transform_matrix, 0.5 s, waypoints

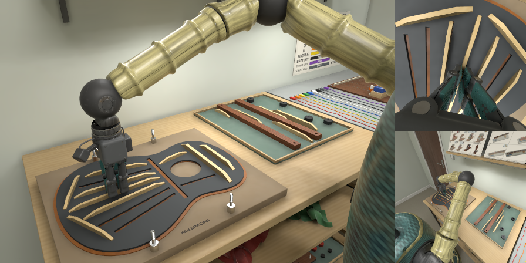R 647 298 53, 0 0 -100, 99 -17 0, 6. Base. Camera 63 554 501, 66 -60 -45, -68 -73 -2
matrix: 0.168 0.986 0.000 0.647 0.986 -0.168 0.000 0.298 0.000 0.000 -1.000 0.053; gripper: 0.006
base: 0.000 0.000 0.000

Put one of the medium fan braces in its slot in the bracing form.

matrix: 0.175 0.985 0.000 0.647 0.985 -0.175 -0.001 0.298 -0.001 0.000 -1.000 0.061; gripper: 0.016
base: 0.000 0.000 -0.001
